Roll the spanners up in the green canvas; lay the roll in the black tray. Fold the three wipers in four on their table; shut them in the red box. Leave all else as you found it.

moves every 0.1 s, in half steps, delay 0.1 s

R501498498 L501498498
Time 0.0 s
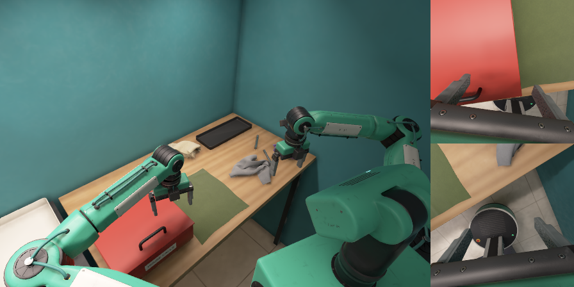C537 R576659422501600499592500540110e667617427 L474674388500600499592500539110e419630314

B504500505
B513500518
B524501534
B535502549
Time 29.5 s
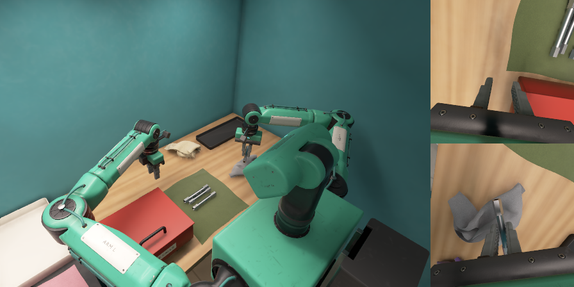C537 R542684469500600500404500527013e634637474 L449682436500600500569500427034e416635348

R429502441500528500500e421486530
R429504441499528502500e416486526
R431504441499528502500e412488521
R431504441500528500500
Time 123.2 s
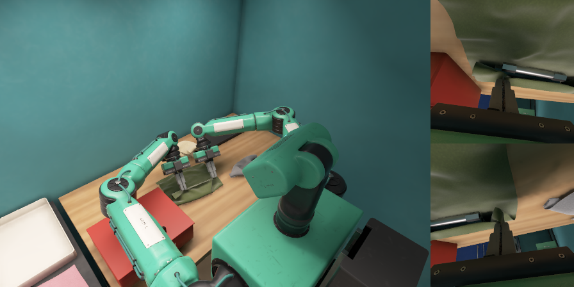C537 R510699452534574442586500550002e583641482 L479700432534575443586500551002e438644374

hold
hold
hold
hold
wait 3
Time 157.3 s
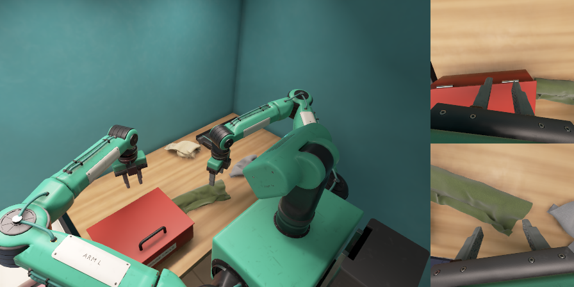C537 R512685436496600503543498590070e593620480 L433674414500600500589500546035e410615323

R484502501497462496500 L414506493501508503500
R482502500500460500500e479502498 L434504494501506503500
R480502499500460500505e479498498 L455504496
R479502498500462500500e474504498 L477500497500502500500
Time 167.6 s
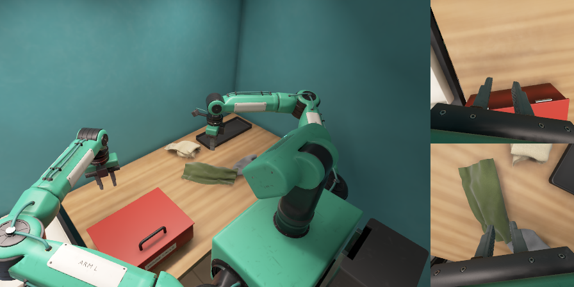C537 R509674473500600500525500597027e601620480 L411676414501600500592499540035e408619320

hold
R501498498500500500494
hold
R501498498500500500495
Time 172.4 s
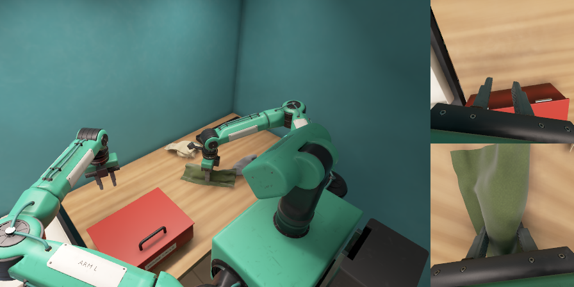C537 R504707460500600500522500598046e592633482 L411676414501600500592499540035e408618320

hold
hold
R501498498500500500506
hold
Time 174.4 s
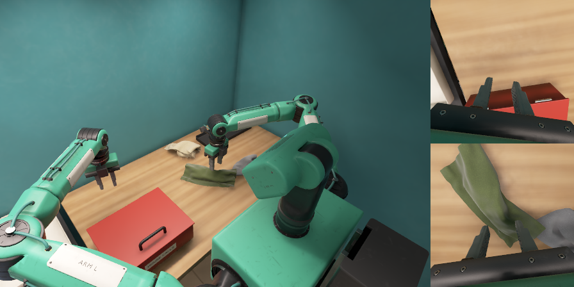C537 R513689458500600500566500575046e604626481 L413676415501600500593499538035e408619322

R527496491500538500500 L556500550500520500500
R521496488500538500500 L566502557500524500500
R518498486500536500497 L567502555502526501500e525500568
R516500486500536500500 L567504555502526501500e528496565
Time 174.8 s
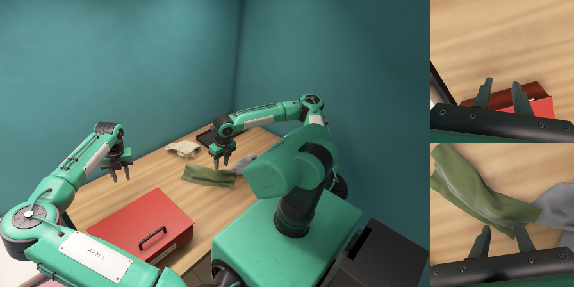C537 R519688457500600500585500553038e608625480 L425677426501600500597499522035e413619335

R514502485500536500500 L564502551500524500500
R514502485500536500500 L566506548500524500500
R513504486500536500497 L564506547502524501500
R513504486500536500500 L564508547502522501500
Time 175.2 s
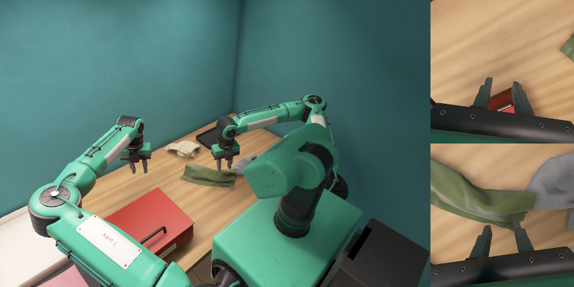C537 R522689454500600500596500528035e610625480 L439678438500600500600500504035e419619347

R514506485500536500500 L564512542500518500500e534510557
R514508485500536500500 L566518539500514500500e536506553
R512508484500536500500 L567524535501512498497
R512508486500534500500 L572532531501514498497
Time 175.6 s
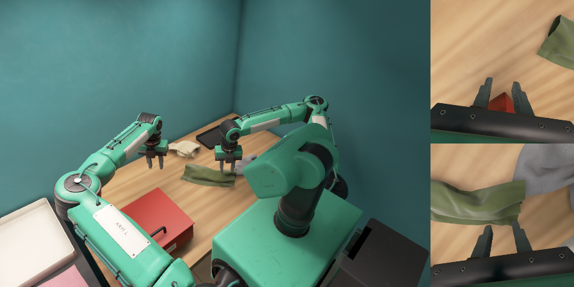C537 R525691451500600500600500501035e612626480 L453681447500600499600500491035e426621359

R509510487500530500497e504496500 L574538527502514501500
R507508490500524500500e498498499 L567538522502512501500
R504504491500516500500e502500501 L560534518500510500500
R504502493500510500500 L547528512500508500500
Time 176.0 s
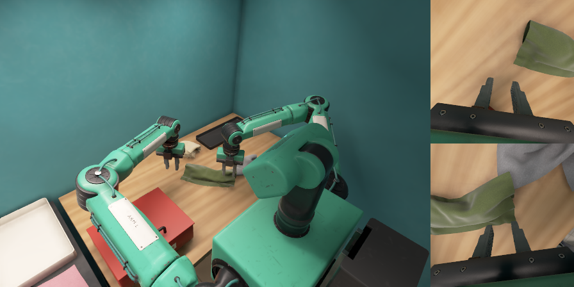C537 R526693449500600500598500481032e613625479 L468690453500600500598500482032e433626367

L532520507502506501500
L519510503
hold
L501498498501500498500
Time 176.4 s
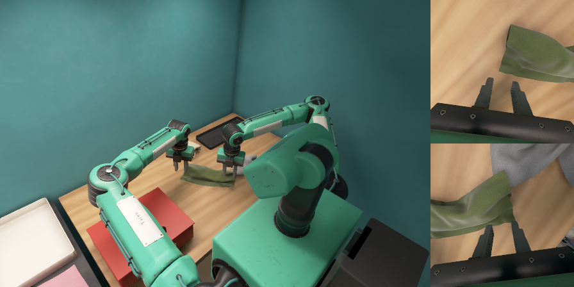C537 R527694449500600500598500478032e613625479 L474694455500600500598500478032e435627370

hold
hold
R501502494502496501500 L507504495500504500500
R502508487502490501500 L515512492500510500500
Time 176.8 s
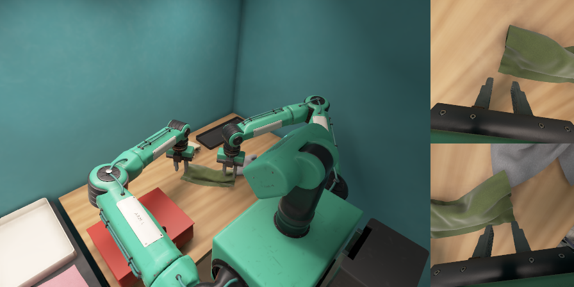C537 R527694449500600500598500478032e613625479 L474694455501600500598499478032e435628370

R503522481500482500500 L521526493500516500500
R502536479500476500500 L521540493500520500500e509518513
R501544485500478500500 L516546495500518500500
R500544491500486500500 L507546495500510500500
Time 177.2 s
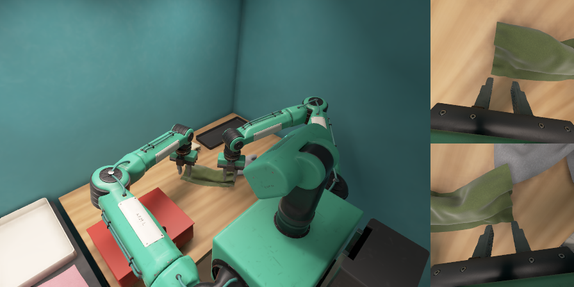C537 R527700446500600500600500492032e611628480 L479701454501600500594499466032e436631371

R500540496500492500500 L500540496500504500500
R500534496 L499530497
R499520497 L499516497
R499506497500500500495 L500504496502500501495
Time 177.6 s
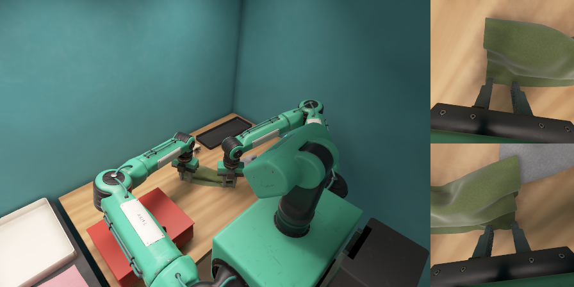C537 R527708445500600500600500497032e609632481 L479708453501600500593499463032e436635372

L502502496
R496502498500500500494 L504502497500500500494
R494502499 L506502496
R494502499500502500494 L506502496498500499494
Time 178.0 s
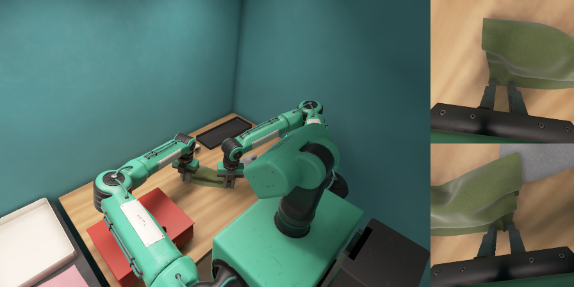C537 R527708445500600500600500498021e609632481 L479708453500600500593500463021e436635372

R494502499 L506502496
R496502500500500500495 L504502495500500500495
R493502501 L506502496
R493502501500500500497 L506502496500500500497
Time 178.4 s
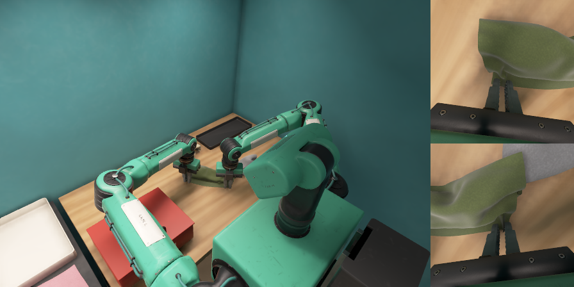C537 R525708445500600500600500497010e608632481 L481708453500600500593500463010e437635372

R494502499 L506502496
R494502499500500500497 L506502496
L504502495
R498502499500500500505
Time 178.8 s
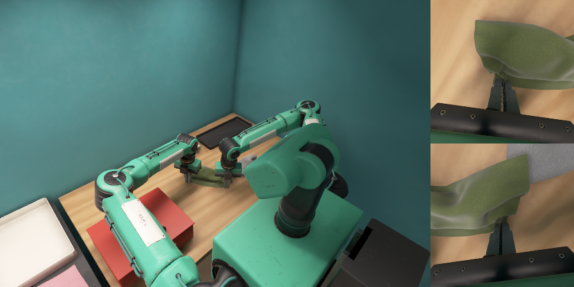C537 R524708446500600500600500497002e606632481 L482708453500600500593500463005e437635372

hold
R501502498500500500497 L502502496500500500497
hold
hold
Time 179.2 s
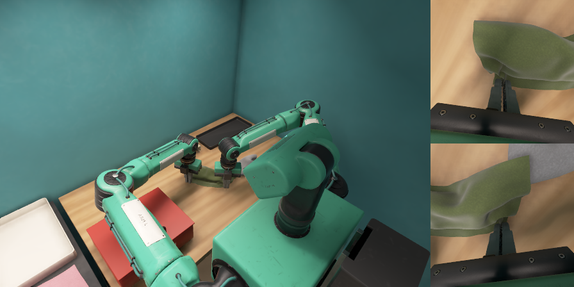C537 R524708446500600500600500498002e607632481 L482708453500600500593500463002e437635372

L499502497
hold
R499502497500502500504 L499502497498500499504
R501498498 L499498497
R500488500 L501488498
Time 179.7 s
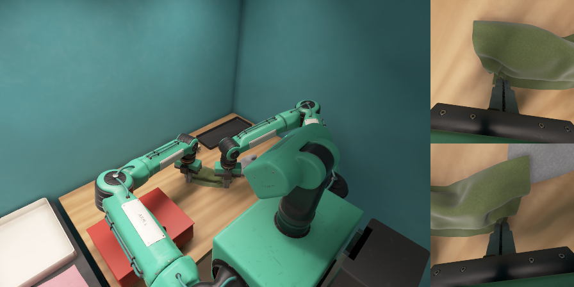C537 R524708446500600500600500497002e607632481 L482708453501600500593499463002e437635372

R502474501 L502472501
R503456504 L503454504500498500500e509474504
R504446506500504500500e512474495 L503444508500496500500
R502444510500512500500 L504442511500490500500
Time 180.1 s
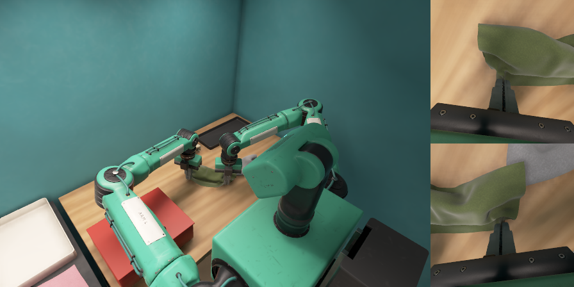C537 R525700447500600500600500496002e609628480 L482700454500600499593499464002e438630373

R501444512500516500500 L504444515500486500500
R503446513501518498500 L504446520500486500500
R504446515501518498500 L506446521502488501500
R505448516500516500500 L506448521502488501500
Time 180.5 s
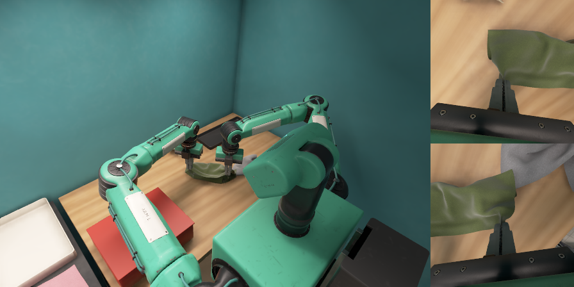C537 R525689451500600500599500483002e612624479 L483689459500600499596500473002e442625375

R506450519500512500500 L506448525501490498500
R506452523 L506452528e534484521
R506454525 L506456528e537482520
R506460525e512488495 L507460526
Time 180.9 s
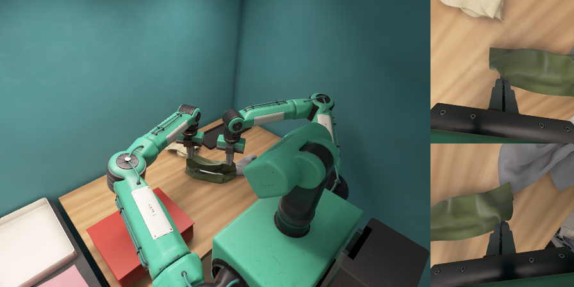C537 R526680455500600500598500478002e615622478 L485680464501600500597499478002e446622377

R505466522e509488495 L506466523
R504476515e508492497 L505474518
R502484510 L502484510
R500490504 L501492503
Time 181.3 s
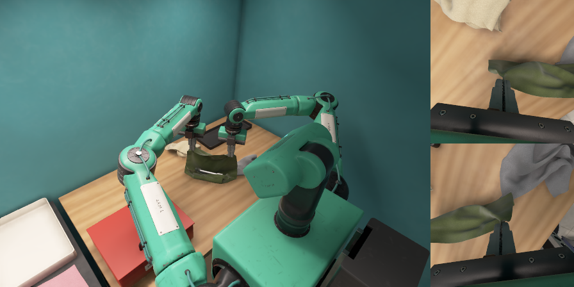C537 R527673460500600500598500478002e618620477 L486673470501600500597499478002e454619381

hold
R502498496
hold
hold
